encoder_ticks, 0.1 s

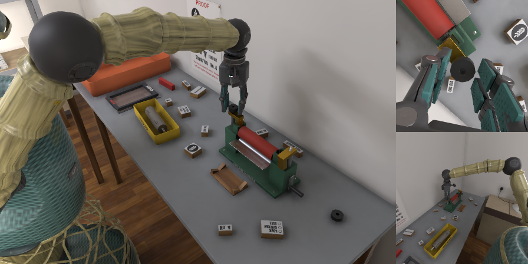R joints 139 1 51 83 148 71 160, 719 164 176, -1 1 -100, -96 29 1, 40. Torso joints 409. Camera 692 -680 722, -9 79 -61, 100 6 -6
3626,2059,2623,2996,3730,2857,3872,40,409

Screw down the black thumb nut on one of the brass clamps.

3602,2077,2659,2995,3688,2878,3724,40,409
